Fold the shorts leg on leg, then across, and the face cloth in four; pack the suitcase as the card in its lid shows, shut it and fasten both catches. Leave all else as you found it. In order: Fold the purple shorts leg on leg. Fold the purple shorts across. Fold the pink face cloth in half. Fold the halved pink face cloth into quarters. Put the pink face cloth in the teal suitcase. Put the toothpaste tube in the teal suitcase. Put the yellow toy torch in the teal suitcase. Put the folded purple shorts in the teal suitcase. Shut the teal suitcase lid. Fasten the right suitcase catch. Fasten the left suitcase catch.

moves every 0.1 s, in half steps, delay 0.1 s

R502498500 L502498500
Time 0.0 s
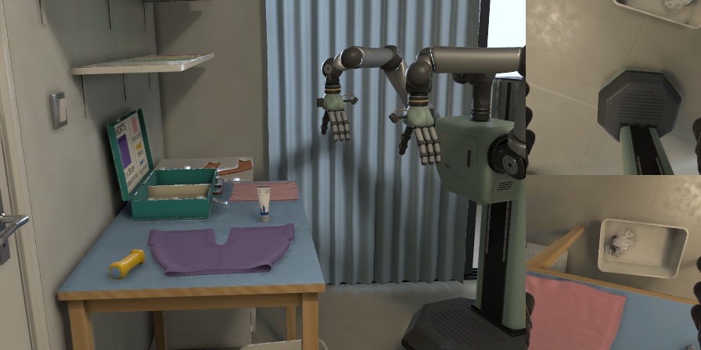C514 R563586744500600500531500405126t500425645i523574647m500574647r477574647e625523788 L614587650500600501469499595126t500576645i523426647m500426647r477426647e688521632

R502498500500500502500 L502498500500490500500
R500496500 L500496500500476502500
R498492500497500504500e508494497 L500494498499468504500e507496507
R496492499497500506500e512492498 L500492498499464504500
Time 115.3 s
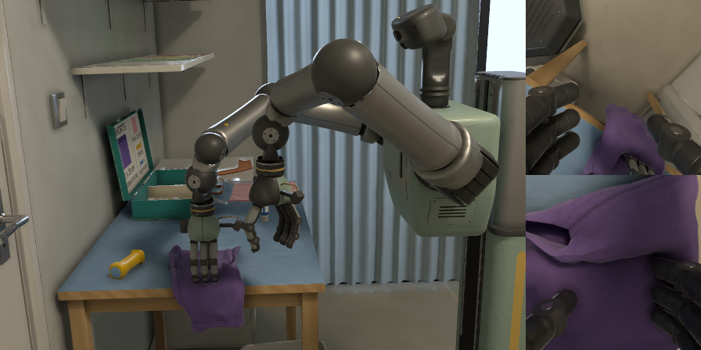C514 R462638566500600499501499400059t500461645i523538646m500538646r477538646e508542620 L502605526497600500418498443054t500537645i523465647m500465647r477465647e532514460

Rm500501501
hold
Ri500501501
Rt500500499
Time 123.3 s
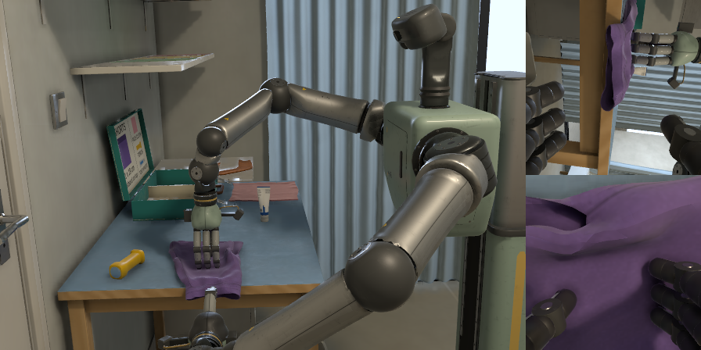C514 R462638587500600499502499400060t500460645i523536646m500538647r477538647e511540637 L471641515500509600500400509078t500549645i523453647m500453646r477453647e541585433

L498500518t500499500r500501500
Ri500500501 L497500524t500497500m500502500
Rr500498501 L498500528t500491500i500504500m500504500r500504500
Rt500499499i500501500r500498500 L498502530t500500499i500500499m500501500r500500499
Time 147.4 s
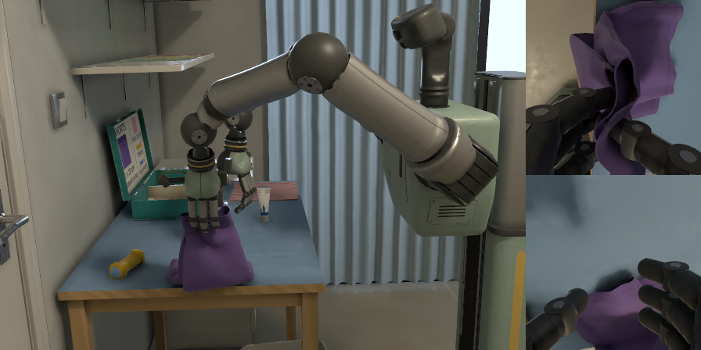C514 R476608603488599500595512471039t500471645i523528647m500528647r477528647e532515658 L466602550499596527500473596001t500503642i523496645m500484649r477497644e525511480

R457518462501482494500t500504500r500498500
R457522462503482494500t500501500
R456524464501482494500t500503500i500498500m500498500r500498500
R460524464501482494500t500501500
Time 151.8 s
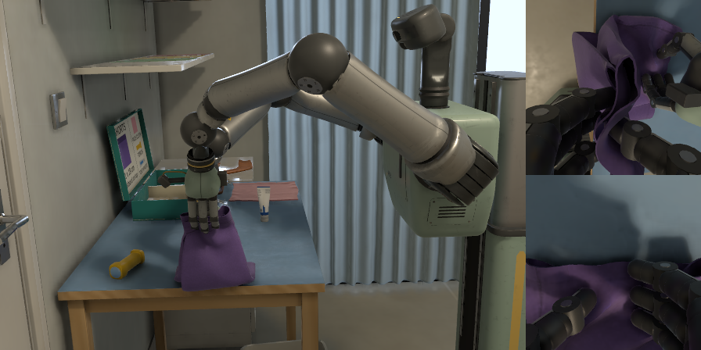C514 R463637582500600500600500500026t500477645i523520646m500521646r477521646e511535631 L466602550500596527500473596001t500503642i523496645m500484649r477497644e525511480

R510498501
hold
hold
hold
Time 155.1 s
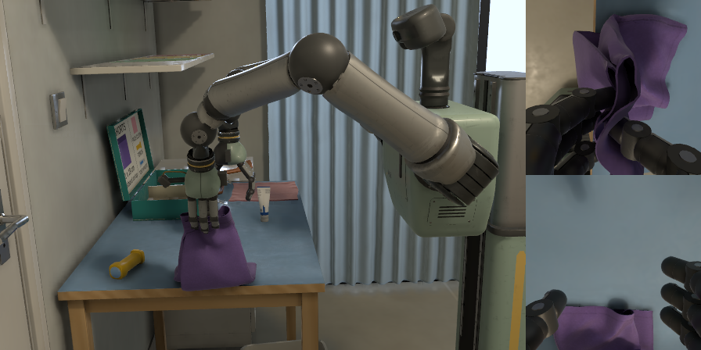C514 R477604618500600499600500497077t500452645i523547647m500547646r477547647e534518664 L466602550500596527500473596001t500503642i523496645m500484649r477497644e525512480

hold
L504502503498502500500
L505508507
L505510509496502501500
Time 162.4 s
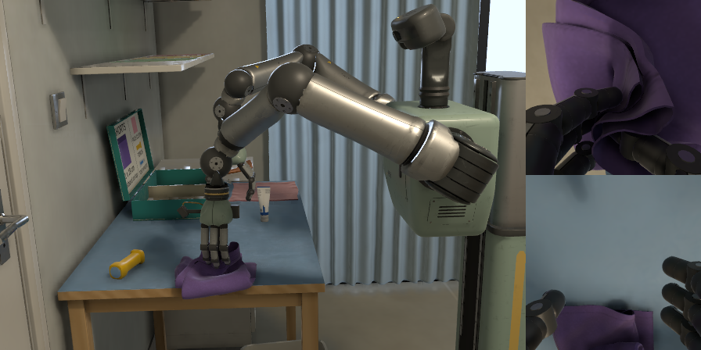C514 R477604618500600499600500497079t500451645i523547647m500548646r477547647e534518664 L471629562499599485517515597001t500502642i523498645m500484649r477498644e516525517

L503512504494500499500e495524522
L504506503e498514516
Lt500491496e497508506
hold
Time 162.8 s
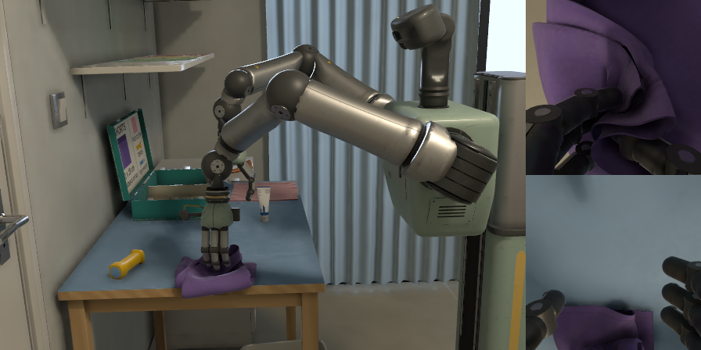C514 R477604618500600499600500497079t500451645i523547647m500548646r477547647e534518664 L472631563499598482517518597001t500502642i523498645m500484649r477498644e515528521

Lr500503499
Li500503499m500517494
hold
L502500500t500493496i500502499m500516494r500502499
L504498503502500500500t500500499i500497500m500512495r500497500
L504498503t500507502i500493502m500508497r500493502
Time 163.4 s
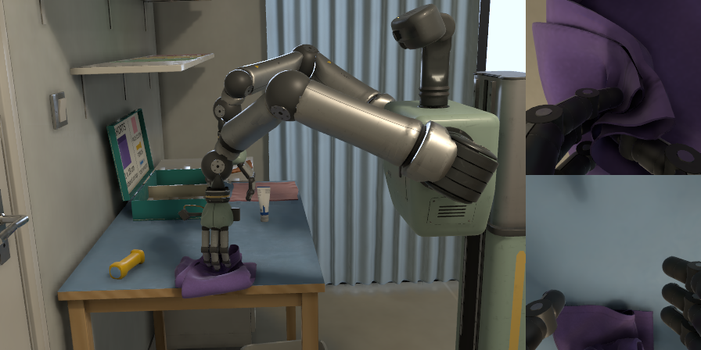C514 R477604618500600499600500497079t500451645i523547647m500548646r477547647e534518664 L472631563499598482517517597001t500502642i523498644m500483649r477499644e515528521

L502498502504500501500t500512503i500489502m500503497r500489502
L501498504t500510503i500492502m500506497r500492502
L504498503504500501500t500511502i500493501m500501498r500491501
L503498504i500497500m500501499r500497500
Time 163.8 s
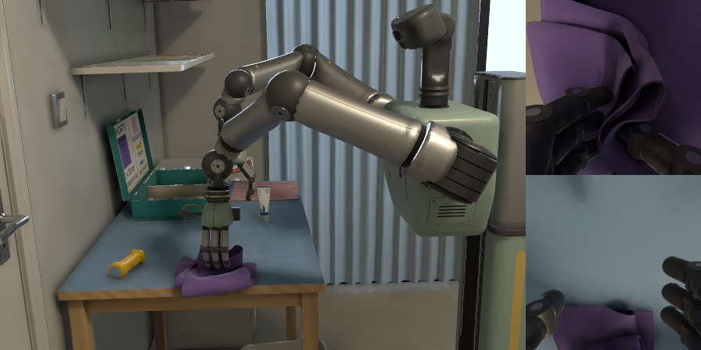C514 R477604618500600499600500497079t500451645i523547647m500548646r477547647e534518664 L472631564499599484517516597007t500511644i523489646m500487647r477489646e515528520

L503498504504500501500t500507500i500495500m500496500r500495500
Lt500502500i500497500r500498500
L504498503504500499500t500503500i500495500m500493501r500495500
L503498504i500497500m500496501r500497500
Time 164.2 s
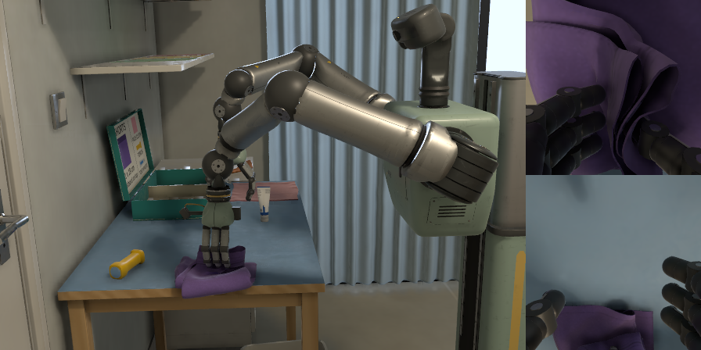C514 R477604618500600499600500497079t500451645i523547647m500548646r477547647e534518664 L472631565499599487517513598016t500519645i523484647m500485646r477484647e515528519

L502498502504500501500t500505500i500494500m500494500r500494500
L504498503t500502500i500498500m500498500r500498500
L504498503504500501500t500505500i500495500m500495500r500495500
L503498504t500502500i500498500m500498500r500498500
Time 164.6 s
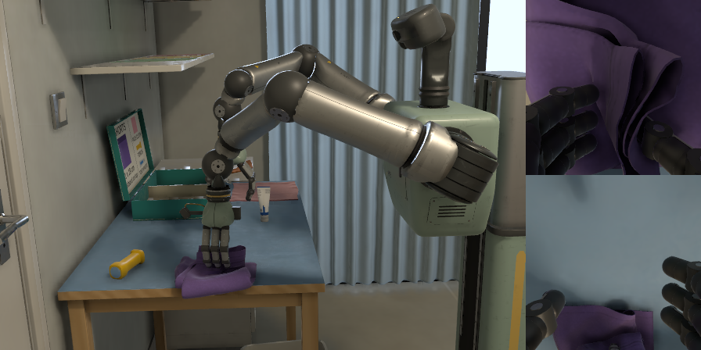C514 R477604618500600499600500497079t500451645i523547647m500548646r477547647e534518664 L472631566499599489518511598025t500522645i523479647m500480647r477479647e514528517

L501498504504500501500t500505500i500495500m500495500r500495500
L503498504t500502500i500498500m500498500r500498500
L504498503504500501500t500505500i500495500m500495500r500495500
L503496504t500502500i500498500m500498500r500498500
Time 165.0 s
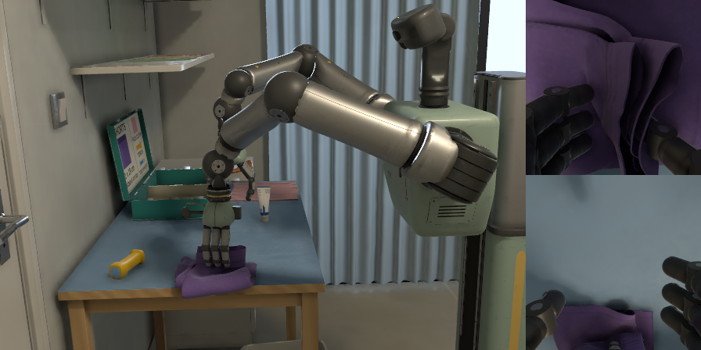C514 R477604618500600499600500497079t500451645i523547647m500548646r477547647e534518664 L472631568499600492518508598033t500526645i523475647m500476647r477475647e514529516

L502496502504500501500t500505500i500495500m500495500r500495500
L502498502t500502500i500498500m500498500r500498500
L504498503504500499500t500505500i500496500m500495500r500496500
L503498504t500502500i500499500m500498500r500499500
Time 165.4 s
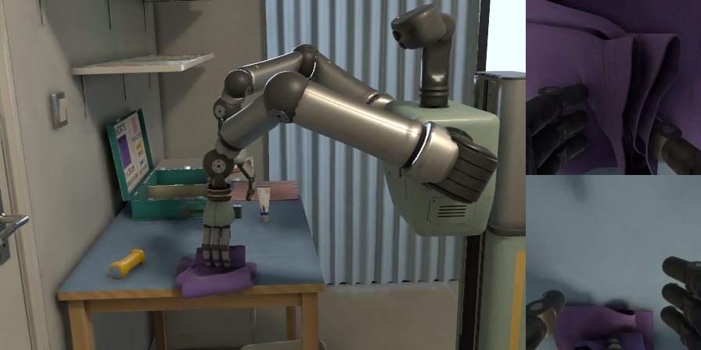C514 R477604618500600499600500497079t500451645i523547647m500548646r477547647e534518664 L472631569499600494518506598040t500530645i523471647m500472647r477471647e514529516

L502498502502500500500t500505500i500496500m500496500r500496500
L503498504502500500500t500502500i500498500m500499500r500498500
L503498506504500501500t500505500i500495500m500496500r500495500
L503498506t500502500i500498500m500498500r500498500
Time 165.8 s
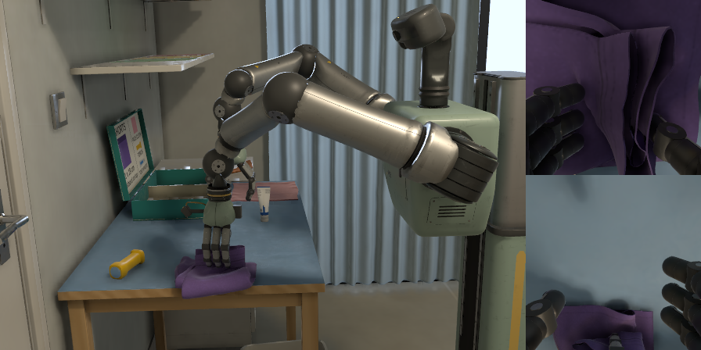C514 R477604618500600499600500497079t500451645i523547647m500548646r477547647e534518664 L473631570500600496518504598047t500533645i523468647m500468647r477468647e514529515

L503498506t500505500i500495500m500495500r500495500
L505498509502500500500t500502500i500498500m500498500r500498500
L505498509t500505500i500495500m500495500r500495500
L503500506502500500500t500502500i500498500m500498500r500498500
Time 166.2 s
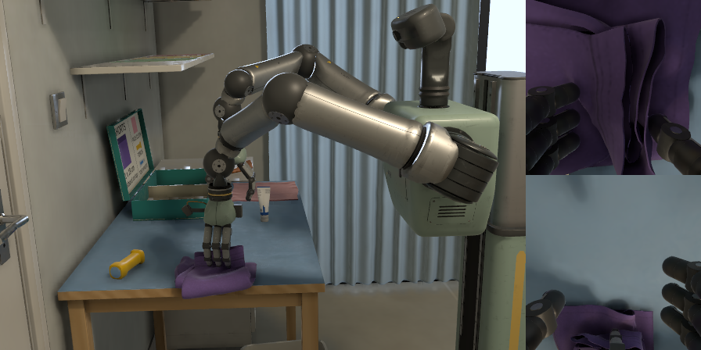C514 R477604618500600499600500497079t500451645i523547647m500548646r477547647e534518664 L473631572500600497518503598054t500537645i523465647m500465647r477465647e514529516

L503500506t500505500i500495500m500495500r500495500
L503498506502500500500t500502500i500498500m500498500r500498500
L505498507t500505500i500495500m500495500r500495500
L505498507502500500500t500503500i500498500m500498500r500498500
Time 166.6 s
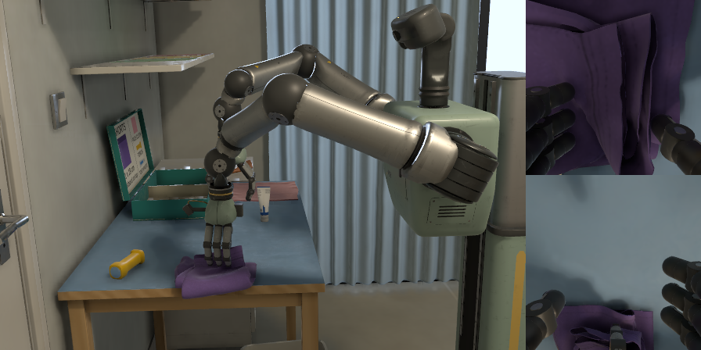C514 R477604618500600499600500497079t500451645i523547647m500548646r477547647e534518664 L473631574500600498518502598062t500540645i523461647m500461647r477461647e514530516

L503498508t500505500i500495500m500495500r500495500
L501498504502500500500t500507500i500494500m500493500r500494500
Lm500494500
L502498498
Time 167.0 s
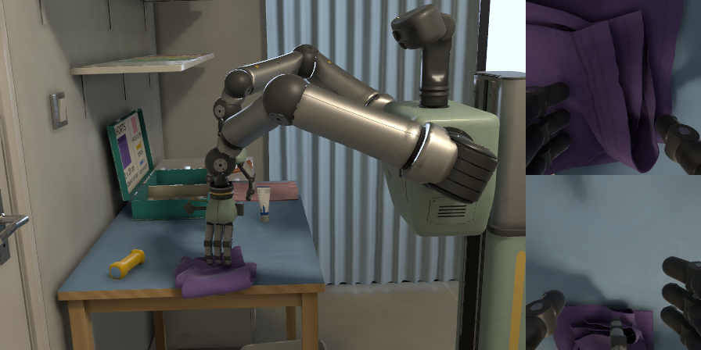C514 R477604618500600499600500497079t500451645i523547647m500548646r477547647e534518664 L474631576500600500518501598074t500546645i523455647m500455647r477455647e513530517

hold
Li500499500
hold
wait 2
L503486496
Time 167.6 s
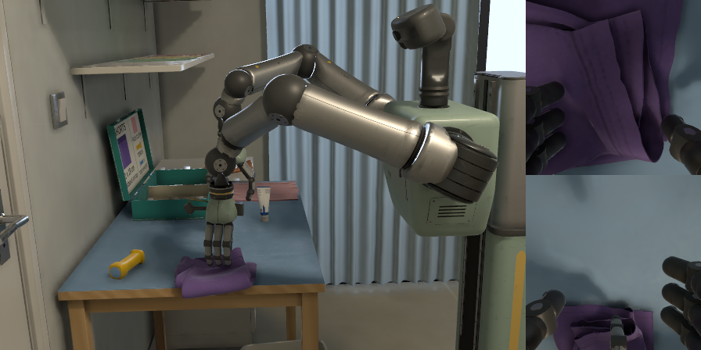C514 R477604618500600499600500497079t500451645i523547647m500548646r477547647e534518664 L474631576500600500518500598079t500549645i523453647m500453647r477453647e513530517

L503470496
L503462496500498500500
L501460494500496500500
L501462492500496500500
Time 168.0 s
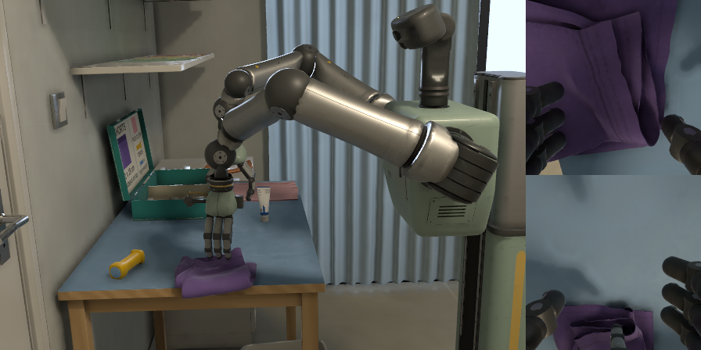C514 R477604618500600499600500497079t500451645i523547647m500548646r477547647e534518664 L474625575500600500517500599079t500549645i523453647m500453647r477453647e515527516

L499462490500494500500
L500464488500492500500
L500466488500490500500
L500466486500488500500
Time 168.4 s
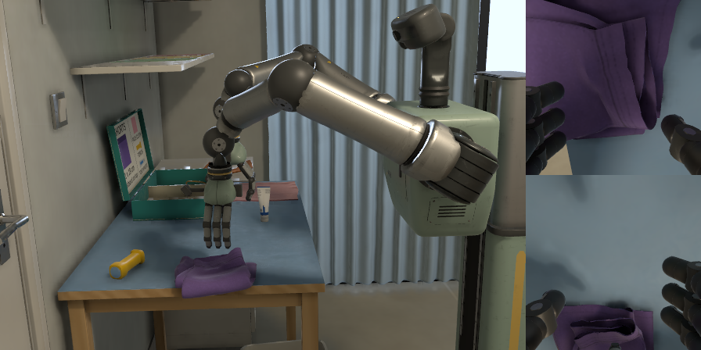C514 R477604618500600499600500497079t500451645i523547647m500548646r477547647e534518664 L473617573500600500512500599079t500549645i523453647m500453647r477453647e516523515

L500466482500484500500
L501468478500478500500
L499468474500474500500
L498468473500472500500
